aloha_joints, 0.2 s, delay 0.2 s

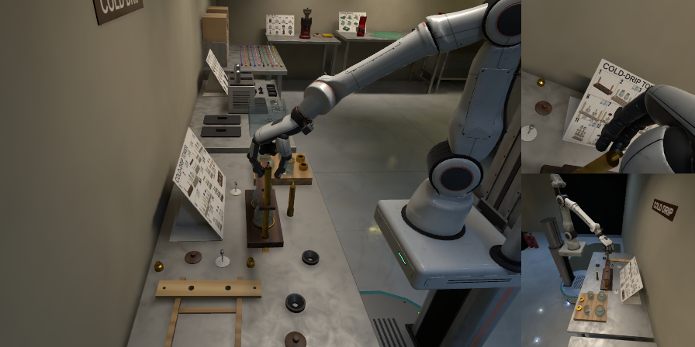R joints 23 -5 132 -2 19 -10, 523 -171 305, 0 -1 -100, 93 -36 0, 32, tips 21 40 176, 34 93 178, 9 93 177, -14 57 94, -30 56 84. Torso joints 553. Base. Camera 618 702 840, -7 -85 -53, -100 6 3
[0.404, -0.091, 2.298, -0.030, 0.335, -0.167, 0.23, 0.021, 0.040, 0.176, 0.034, 0.093, 0.178, 0.009, 0.093, 0.177, -0.014, 0.057, 0.094, -0.030, 0.056, 0.084, 0.553, 0.000, 0.000, 0.000]

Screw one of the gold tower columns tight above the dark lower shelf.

[0.490, -0.062, 2.269, 0.473, 0.436, -0.939, 0.23, 0.022, 0.040, 0.176, 0.034, 0.093, 0.178, 0.009, 0.093, 0.177, -0.014, 0.057, 0.094, -0.030, 0.056, 0.084, 0.553, 0.000, 0.000, 0.000]
